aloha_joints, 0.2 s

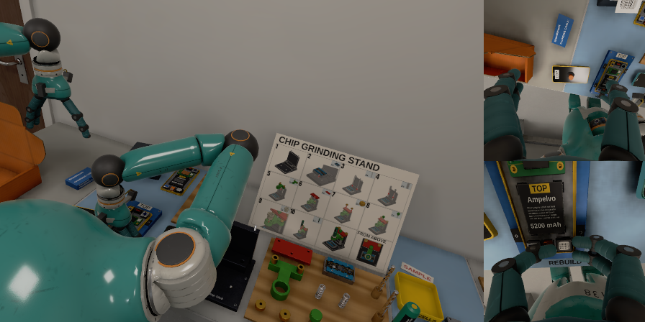R joints 128 41 -81 135 -83 80 42, 280 -9 25, -1 0 -100, -19 -98 0, 21, tips 0 -19 130, 12 18 130, -12 18 131. L joints 153 81 -90 108 -57 100 -30, 436 213 242, 0 0 -100, 0 -100 0, 126, tips 0 75 145, 12 -74 147, -12 -74 147. Torso joints 341. Base. Camera -237 -314 687, 84 4 -54, 14 -98 16
[2.673, 1.420, -1.580, 1.892, -0.993, 1.751, -0.517, 1.00, 0.000, 0.075, 0.145, 0.012, -0.074, 0.147, -0.012, -0.074, 0.147, 2.228, 0.713, -1.412, 2.363, -1.449, 1.398, 0.741, 0.16, 0.000, -0.019, 0.130, 0.012, 0.018, 0.130, -0.012, 0.018, 0.131, 0.341, 0.000, 0.000, 0.000]

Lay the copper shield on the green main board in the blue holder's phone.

[2.673, 1.420, -1.579, 1.892, -0.993, 1.751, -0.517, 1.00, 0.000, 0.075, 0.145, 0.012, -0.074, 0.147, -0.012, -0.074, 0.147, 2.253, 0.737, -1.376, 2.358, -1.394, 1.416, 0.717, 0.17, 0.000, -0.020, 0.130, 0.012, 0.018, 0.130, -0.012, 0.018, 0.131, 0.341, 0.000, 0.000, 0.000]
